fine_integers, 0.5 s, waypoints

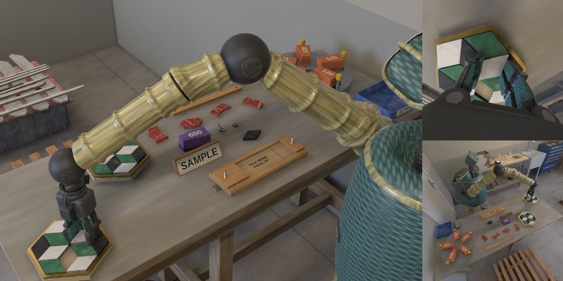R 860 79 49, -1 0 -100, -96 26 0, 42. Base. Camera 405 897 1039, 11 -78 -62, -99 -14 0
86001,7907,4913,19028,-24924,-9,4179,0,0,0

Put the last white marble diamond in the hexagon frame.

85990,7949,4925,18991,-24982,-45,5195,4,0,8
